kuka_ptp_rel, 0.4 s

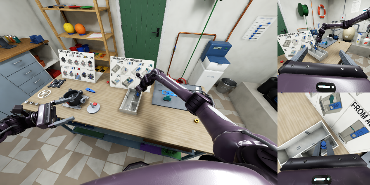R joints 58 24 -56 58 -57 -24 -118, 690 -115 91, 40 30 -87, 59 -81 0, 16. L joints -27 80 9 101 -19 63 -134, 457 279 279, 27 -96 -7, -96 -26 -11, 110. Torso joints 837. Base. Camera 135 -13 686, 66 -13 -74, -20 -98 0

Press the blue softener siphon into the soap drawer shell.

R: PTP_REL {A1 -6.01, A2 4.18, A3 2.49, A4 7.11, A5 7.59, A6 1.57, A7 -2.93}
R: GRIP(0.0)
L: PTP_REL {A1 0.38, A2 0.09, A3 -0.35, A4 -0.25, A5 0.11, A6 0.21, A7 0.19}
SET_torso({t1 -1.0})
